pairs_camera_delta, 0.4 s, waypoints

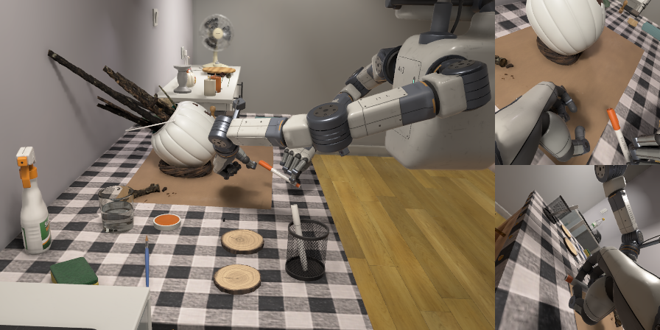R 121 55 1248, -46 89 -8, -19 -18 -96, 0, tips 17 37 106, 19 57 108, 6 45 63, -10 42 56, -22 42 51. L -4 11 1224, 62 50 60, 71 -4 -70, 14, tips 17 -26 106, 18 -67 107, 6 -44 74, -10 -41 66, -21 -39 59. Camera 507, 3 -94 -33

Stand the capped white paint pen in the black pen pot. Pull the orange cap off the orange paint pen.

R: position x=+0 y=+0 z=+0 rotation rx=-0.1 ry=+0.1 rz=+0.6 grip=+1 thumb thumb_x=+3 thumb_y=+24 thumb_z=-15 index index_x=+7 index_y=-26 index_z=-25 middle middle_x=+0 middle_y=+0 middle_z=+0 ring ring_x=+0 ring_y=+0 ring_z=+0 little little_x=+0 little_y=+0 little_z=+0 | L: position x=+8 y=-3 z=+5 rotation rx=-0.5 ry=-7.6 rz=-15.6 grip=+1 thumb thumb_x=+0 thumb_y=+0 thumb_z=+0 index index_x=+0 index_y=+0 index_z=+0 middle middle_x=+0 middle_y=+0 middle_z=+0 ring ring_x=+0 ring_y=+0 ring_z=+0 little little_x=+0 little_y=+0 little_z=+0
